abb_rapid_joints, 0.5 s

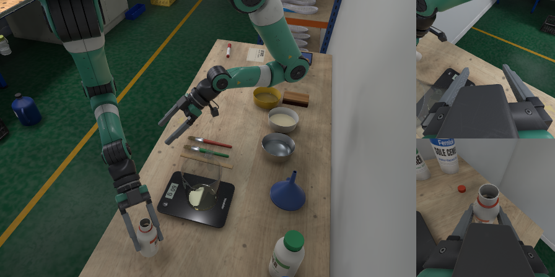R joints 3 -34 115 11 -25 -18, 289 -193 107, 84 4 -55, 10 -99 7, 49. L joints -99 -42 138 -4 -49 6, -23 -40 163, -6 -74 -67, -100 7 0, 80. Torso joints 484. Base. Camera 684 -201 837, -65 29 -70, 41 91 0
T_ROB_R: MoveAbsJ [2.6,-33.9,114.9,11.5,-24.6,-18.5], vmax, fine, tool0;
T_ROB_R: g_MoveTo 48.8;
T_ROB_L: MoveAbsJ [-98.6,-41.9,138.4,-4.2,-48.6,5.7], vmax, fine, tool0;
T_ROB_L: g_MoveTo 80.0;
Set_torso [484.2];
Set_base [0.0,0.0,0.0];

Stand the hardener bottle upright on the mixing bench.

T_ROB_R: MoveAbsJ [9.2,-27.4,101.3,10.4,-19.5,-12.2], vmax, fine, tool0;
T_ROB_R: g_MoveTo 42.9;
T_ROB_L: MoveAbsJ [-98.6,-41.9,138.4,-4.1,-48.6,5.7], vmax, fine, tool0;
Set_base [-0.2,0.0,0.0];
